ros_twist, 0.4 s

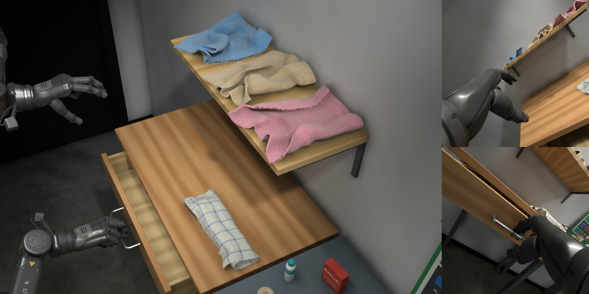R 447 -55 687, 54 2 -84, 84 3 54, 31, tips 15 24 124, 24 70 126, 6 69 125, -10 40 66, -21 39 60. L 481 109 1015, 69 -6 -72, -72 6 -69, 85, tips 15 3 125, 24 -96 126, 7 -97 125, -10 -40 66, -21 -39 60. Base. Camera 348 -911 1771, 32 66 -68, 89 -45 -1

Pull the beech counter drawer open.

right_twist: {linear: {x: -0.024, y: 0.001, z: 0.002}, angular: {x: 0.00, y: 0.00, z: 0.00}}
right_gripper: {position: 0.029}
right_thumb: {thumb_x: 0.000, thumb_y: 0.000, thumb_z: 0.000}
right_index: {index_x: 0.000, index_y: 0.000, index_z: 0.000}
right_middle: {middle_x: 0.000, middle_y: 0.000, middle_z: 0.000}
right_ring: {ring_x: 0.000, ring_y: 0.000, ring_z: 0.000}
right_little: {little_x: 0.000, little_y: 0.000, little_z: 0.000}
left_twist: {linear: {x: 0.000, y: 0.000, z: 0.000}, angular: {x: 0.00, y: 0.00, z: 0.00}}
left_gripper: {position: 0.085}
left_thumb: {thumb_x: 0.000, thumb_y: 0.000, thumb_z: 0.000}
left_index: {index_x: 0.000, index_y: 0.000, index_z: 0.000}
left_middle: {middle_x: 0.000, middle_y: 0.000, middle_z: 0.000}
left_ring: {ring_x: 0.000, ring_y: 0.000, ring_z: 0.000}
left_little: {little_x: 0.000, little_y: 0.000, little_z: 0.000}
cmd_vel: {linear: {x: 0.000, y: 0.000}, angular: {z: 0.000}}
